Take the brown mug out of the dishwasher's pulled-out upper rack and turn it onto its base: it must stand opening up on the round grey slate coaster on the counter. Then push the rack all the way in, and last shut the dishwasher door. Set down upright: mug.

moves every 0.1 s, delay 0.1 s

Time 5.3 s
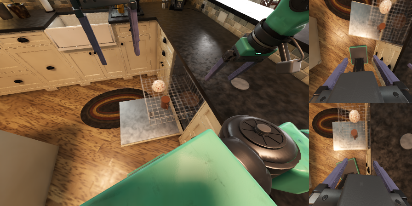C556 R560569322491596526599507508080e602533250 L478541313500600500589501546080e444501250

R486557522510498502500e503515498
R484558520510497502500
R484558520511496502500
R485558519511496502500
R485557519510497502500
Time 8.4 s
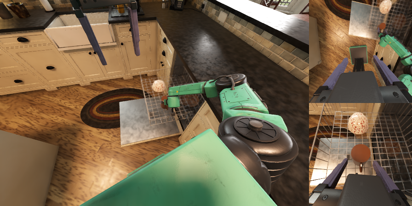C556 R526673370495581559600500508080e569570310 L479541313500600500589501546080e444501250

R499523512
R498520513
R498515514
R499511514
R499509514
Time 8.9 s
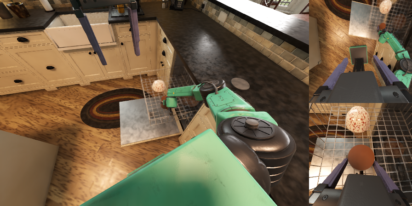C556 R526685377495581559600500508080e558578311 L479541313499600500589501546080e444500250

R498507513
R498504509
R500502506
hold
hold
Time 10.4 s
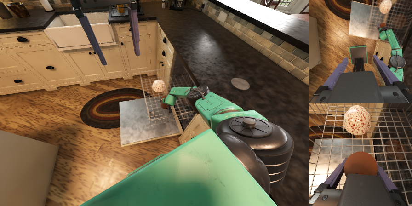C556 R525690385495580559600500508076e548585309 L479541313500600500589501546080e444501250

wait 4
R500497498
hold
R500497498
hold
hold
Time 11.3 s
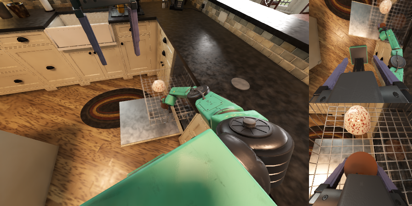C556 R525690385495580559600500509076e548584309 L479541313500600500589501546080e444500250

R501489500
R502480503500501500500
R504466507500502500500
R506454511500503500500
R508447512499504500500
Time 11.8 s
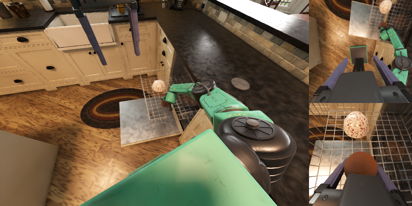C556 R526685386495581559600500508076e554578312 L479541313500600500589501546080e444500250

R508444511498506499500
R508440507495513499500
R509437502491520499500
R509435497488526500500
R508433493487529502500
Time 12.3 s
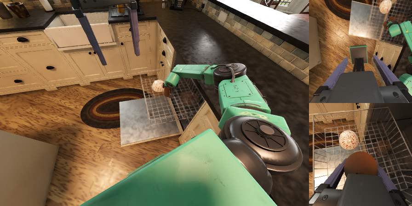C556 R531652392508585552599498486076e565561314 L479541313500600500589501546080e444500250

R510433492488530504500
R513434492491530504500
R518435493496529501500
R524436493500529498500
R530437493503529496500e498477500
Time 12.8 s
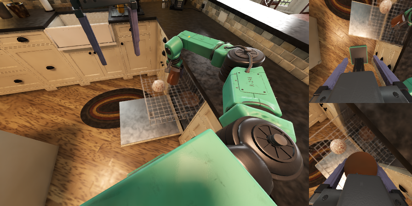C556 R539617389525593526578497437076e566549315 L479541313500600500589501546080e444500249

R533440494504528494500e496477499
R539452498505526492500
R544468502506522491500
R550485507506517491500
R553498510506512491500
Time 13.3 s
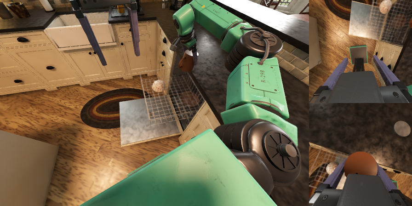C556 R559590388546587516538497408076e566539314 L479541313500600500589501546080e444500250

R549505509505508493500
R540508507503504495500
R527510504502502497500
R515510501
R506508499
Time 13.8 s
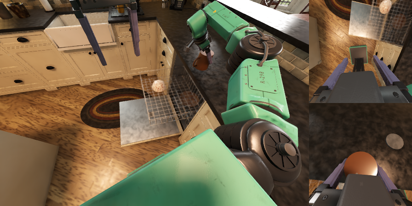C556 R582593392557581514524499403076e567542314 L479541313499600500589501546080e444500249

R500505499
R499502498
hold
hold
hold
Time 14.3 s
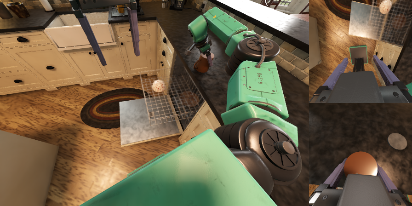C556 R585598393558581514524500403076e568543314 L479541313500600500589501546080e444500249

R499498498
R499501498
R499503498
R499503497
R499503497
R499503497
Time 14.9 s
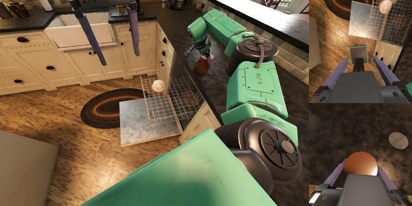C556 R584599393558580514524500403076e568544314 L479541313500600500589501546080e444500249

R499498498
hold
hold
hold
hold
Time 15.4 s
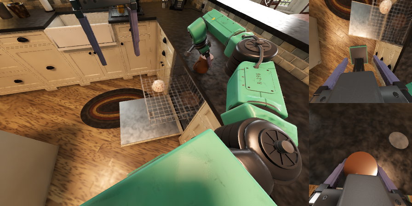C556 R584599393558580514524500403076e567544314 L479541313500600500589501546080e444501250

hold
R500498497500500500510
hold
hold
hold
R499499499500499499500
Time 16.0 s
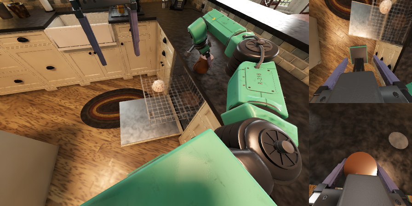C556 R585599393557581515524500403080e568544314 L479541313500600500589501546080e444500250

R500499499501499496500
R501499499503499491500
R501498499504499485500
R501498499506499479500
R501498499507499476500
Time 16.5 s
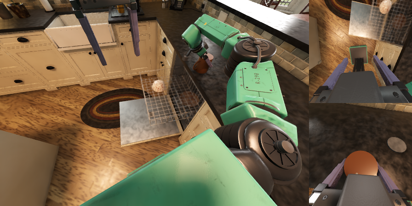C556 R585599393571568519526500403080e567544315 L479541313499600500589501546080e444501250

R500498499507499475500
R500498499507498475500
R500498498507498475500
R499498498508498475500
R498499498508498475500
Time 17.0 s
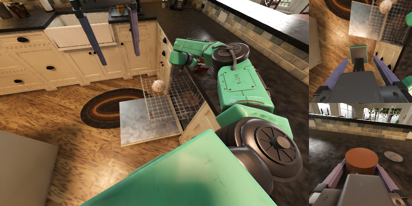C556 R586599394591530527529500404080e558549318 L479541313500600500589501546080e444500250

R498499498508499476500
R497499498507499479500
R497499497505499485500
R498499497503499491460
R500498497501499496460
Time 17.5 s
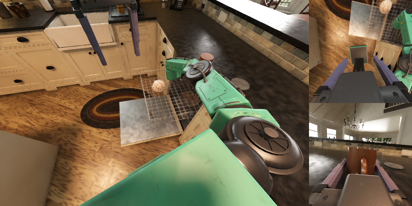C556 R585599393594487531531500405080e543563318 L479541313500600500589501546080e444500249

R500498498500500500490
R500499498500500500490
R500499498500500500490
hold
hold
hold
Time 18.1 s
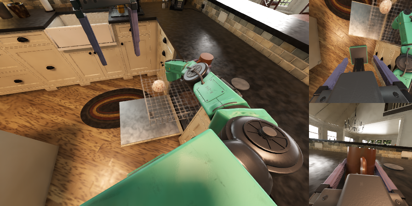C556 R585599394594484531531500405076e542565318 L479541313500600500589501546080e444500250

hold
R498493500504499502500
R497485502508499503500
R495473505514498505500
R495465509519495509500
R504470514520491515500
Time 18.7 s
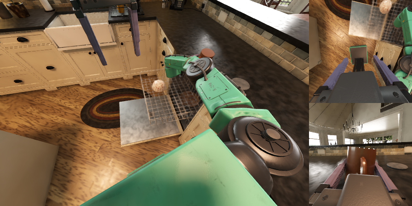C556 R583594395594485531533513406076e543561318 L479541313499600499589501546080e444500249

R517482519519487522500
R530496526515483530500
R538505529511482535500
R539509529507483538500
R536508526505484538500
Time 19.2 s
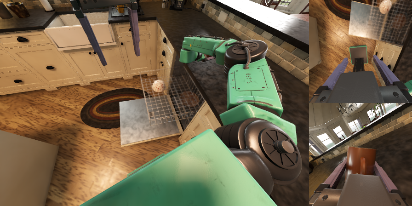C556 R597589410581521555533561428076e566546315 L479541313500600500589501546080e444500249

R534504517509487533500
R534501505514490529500
R533497489521491526500
R532494476528493524500
R531493469531493526500
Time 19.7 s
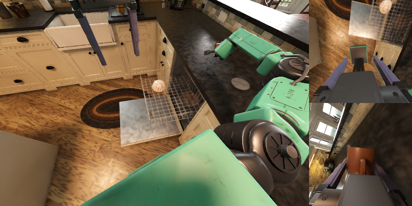C556 R614591415549542576506586449076e590548298 L478541313500600499589501546080e444500249

R529494467530491528500
R525497466526488531500
R522497465522487534500
R516494463515489535500
R506495462508490534500
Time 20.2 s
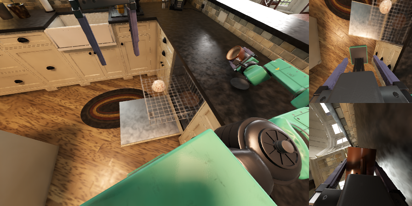C556 R629590396514513598451587495076e602555273 L478541313500600500589501546080e443501250

R499496459503490535500
R495497455499490538500
R493499454495490539500
R493500454492490538500
R494502460492492533500e499488492
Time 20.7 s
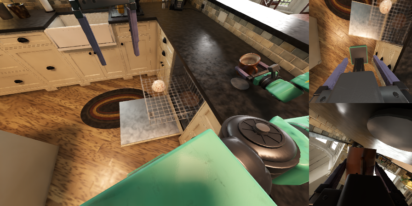C556 R628590373486513598408534482076e604543262 L478541313500600500589501546080e443501250

R496505469492494525500e500496496
R497510480495496515500
R499514491498498507500
R499513497
R499508499
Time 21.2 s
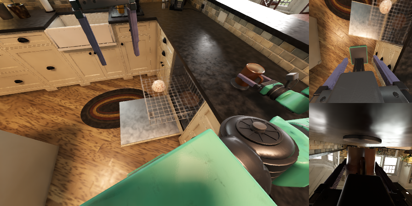C556 R626595361473515595404500473076e604541260 L478541313499600500589501546080e443501250

R500503499
R499499498
hold
hold
hold
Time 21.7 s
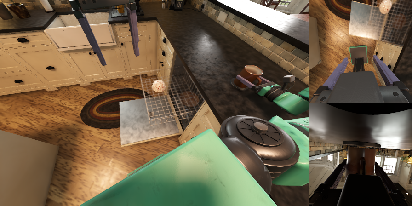C556 R626597361473516595404500473076e604543261 L478541313500600500589501546080e443501250

R499500499
R499502500
R499503501
R499503500
R499498498
hold
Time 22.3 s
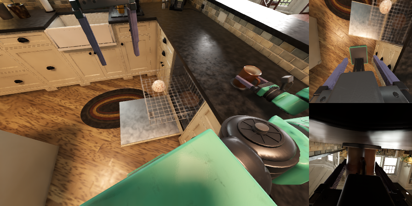C556 R626598362473515595404500473076e604544263 L478541313500600500589500546080e444501251

hold
hold
hold
hold
R499498499500500500510
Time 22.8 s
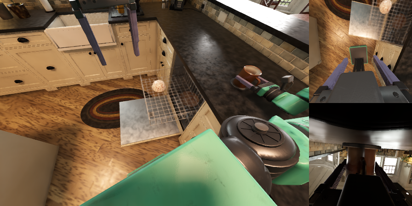C556 R626598362473515595404500473076e604543262 L478541313500600500589501546080e443501250

hold
hold
hold
R500499497
R502497492
R504494484
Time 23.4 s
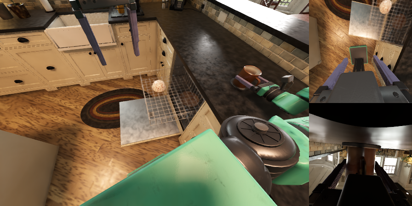C556 R626598362473515595404500473080e604543262 L478541313500600500589501546080e443501250

R507490471
R509487461
R508483458501499501500
R502479463502497504500
R486471476504493509500
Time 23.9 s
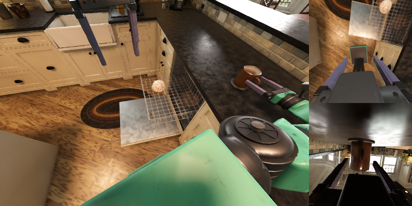C556 R630593346473515595404500473080e603537253 L478541313500600500589501546080e443501250

R469464490507488515500
R457457500509484520500
R450452505508482523490
R447452506507481524500
R447457505504481524476
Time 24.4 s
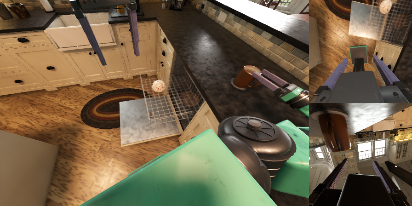C556 R613573341451493587416477451074e601532249 L478541313499600500589501546080e443501250

R446473505497483523500
R445491505490487522480
R444511505483492520500e497491502
R444526505477496518480e497491503
R443531504474498518500e498494507
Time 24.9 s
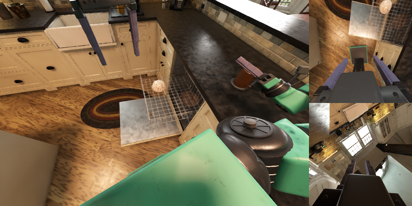C556 R583563345438477575448440439030e600528251 L478541313499600500589501546080e444501250

R443532504474499518489
R443533505474501518500
R443534505474502519500
R443534504475502520500
R444533504475503520500
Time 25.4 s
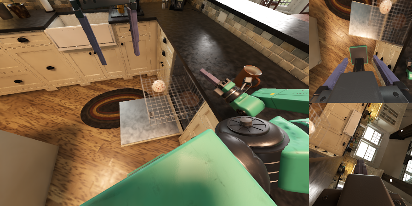C556 R553581349443493582478405477000e601528257 L478541313499600500589501546080e444501250

R444534503475505519500
R445537502475506519500
R451543500474508517500
R456549497473509513500
R461554494473511510500
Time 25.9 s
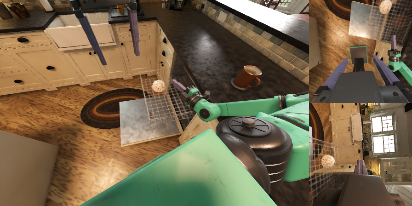C556 R524601351451513586516404523000e601545277 L478541313499600500589501546080e444501250

R465558491473512509500
R466560490474514509500
R466560490474516509500e461539535
R466558490475517509500e456536530
R466556491476518509500e454534522
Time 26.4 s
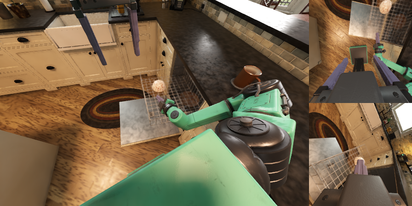C556 R506629349465543583541427555000e586567299 L479541313499600500589501546080e444501250

R466556490476519509500e454533514
R467556489476520509500e453532507
R468555488478520508500e454529501
R471552487481519507500e456526496
R479547487486514505500
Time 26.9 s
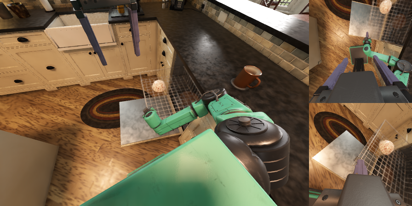C556 R486665344483575564575468557000e560586306 L479542313499600500589501546080e444501250

R487540487492508503500
R494527490496503501500
R498515493
R500506496
hold
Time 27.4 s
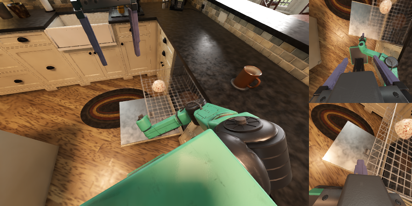C556 R479683339488583555585479549000e548595301 L479542313500600500589501546080e444501250

hold
R500499500
hold
hold
R501500501
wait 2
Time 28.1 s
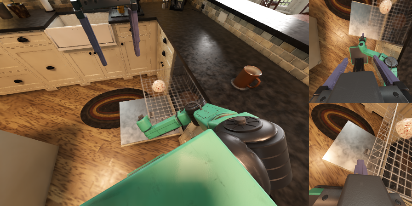C556 R479685338488583555584479550000e548595301 L479542313500600500589501546080e444501250

hold
R504499500
R509499501
R518499502500501500500
R527499504500503499500
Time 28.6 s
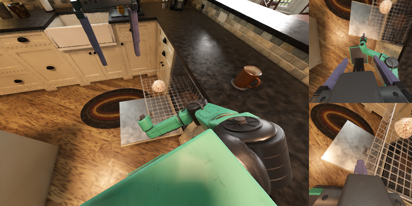C556 R481685339488583555584479550000e549595301 L479542313500600500589501546080e444501250

R536499507501508498500e517493503
R544499510501513496500
R556499513500517493500
R559499513499519493500
R562499513499520493500
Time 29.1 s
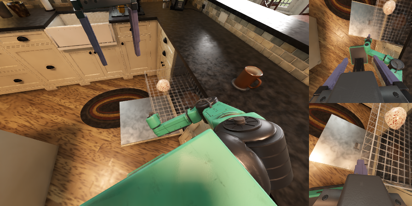C556 R500684342501583555590476535000e560592301 L479542313500600500589500546080e446500250

R562499512499520492500e513493501
R560499511498520492500e509492503
R559499510497520492500e508493502
R560499509498520491500e508495501
R562498509499520490500e506497500
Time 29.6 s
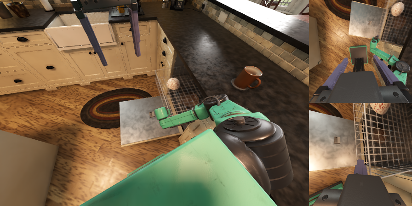C556 R530685350529585545594467501000e566588301 L479542313500600500589500546080e445500249

R563498508499520491500e504498500
R563498507500521490500e501498500
R563497506500521490500
R562497505498521490500
R562497504497521489500
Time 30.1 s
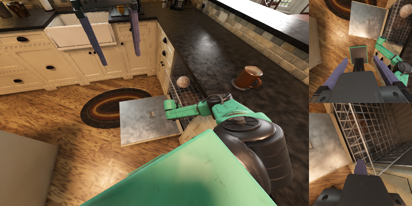C556 R558685356552580529584455471000e568586301 L479542313500600500589500546080e445500249

R560497503497520490500
R556497502497518491500
R550497501498514493500
R539497499499509495500
R531497498
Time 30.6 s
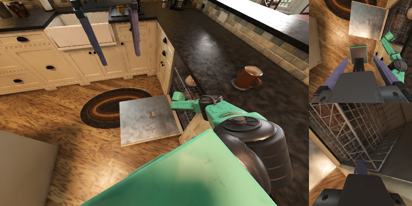C556 R582684360566575508568445452000e561590302 L479542313500600500589500546080e445500249

R524497497
R519497496
hold
R511497494
hold
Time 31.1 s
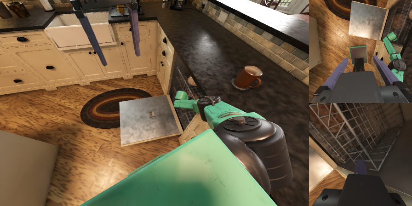C556 R587684361567574507567444451000e559590302 L479542313500600500589500546080e445500249

hold
R511497494
R513497494
R514497495
R515497495
R514497495
R514497495
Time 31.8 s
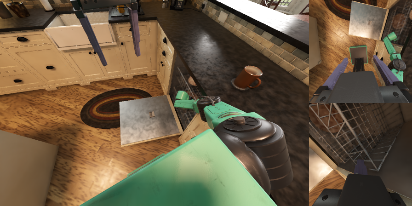C556 R589684362567574507567444451000e559591302 L479542313500600500589500546080e445500249

R514497495
R514496495
R514496495
R515496495
R515496495
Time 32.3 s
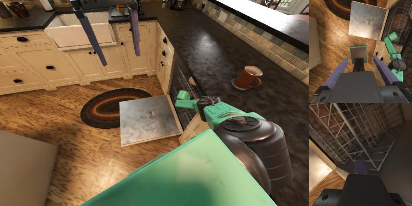C556 R591684362567574507567444451000e559591302 L479542313500600500589500546080e445500249

R515496495
R517496495
R519496496
R501499499500500500500
hold
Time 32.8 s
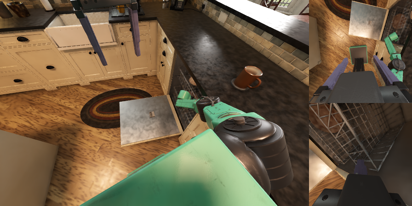C556 R592685362566575507567445451000e559591302 L479541313500600500589500546080e446500250

hold
R503499497
R503499498
R502499498
hold
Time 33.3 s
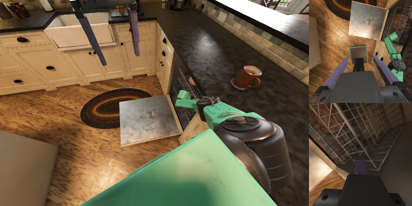C556 R590685363566575507568445451000e557591302 L479542313500600500589501546080e444501250

R496499497 L499504498500502500500
R486499494 L494511499500505499500
R467499491501499501500 L485523501499510499500
R449498487502497502500 L476535501499516500480
R441498482505493505500 L471543501499519500500e473512502
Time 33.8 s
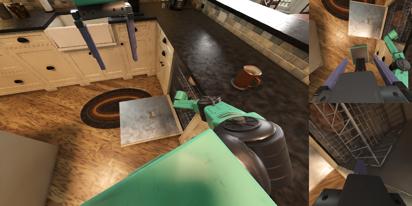C556 R583685361566575508568446451000e558591302 L475547313500600499592500538080e439502250

R438499479508488508500 L471546501499519499460e474514502
R437500477508485511500e517495496 L473546501499520499500e476518504
R436500475507484514500e513496496 L472546501498520500480e478520505
R435500474505484515500e508499496 L471546502499520500500e480521506
R434501473502484515500 L472546503499520500480e482521505
